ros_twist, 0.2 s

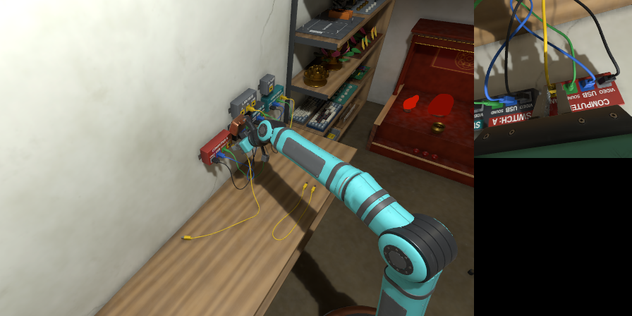R 855 -180 263, 75 9 -66, -11 99 0, 14. Camera 213 449 1037, 52 -51 -68, -73 -68 -6

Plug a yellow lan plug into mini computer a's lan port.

twist: {linear: {x: 0.036, y: 0.004, z: 0.001}, angular: {x: 0.00, y: -0.02, z: -0.03}}
gripper: {position: 0.000}
